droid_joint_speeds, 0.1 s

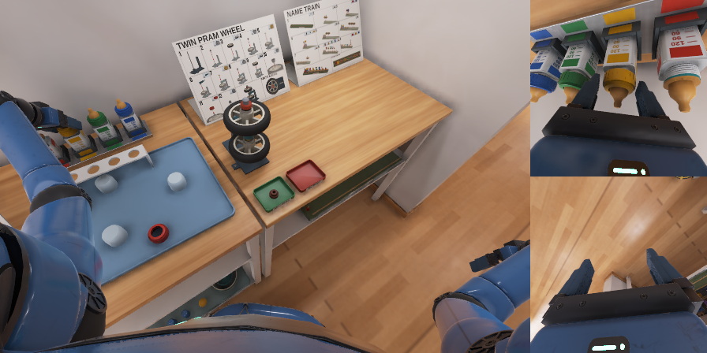R joints 56 27 78 0 -105 -56, 367 -642 711, 0 0 -100, 0 100 0, 94. L joints 50 53 59 19 -82 -31, 599 727 903, 55 16 -82, -29 96 -1, 64. Torso joints 532. Base. Head 7 55. Camera 102 9 1447, 57 7 -82, 12 -99 0

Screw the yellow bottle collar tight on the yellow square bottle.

[0.00, 0.00, 0.00, 0.00, 0.00, 0.00, 0.00, -0.28, -0.19, 0.37, -0.92, 0.09, 1.54, 0.31, 0.000, 0.000, 0.000, 0.00, 0.00, 0.00]
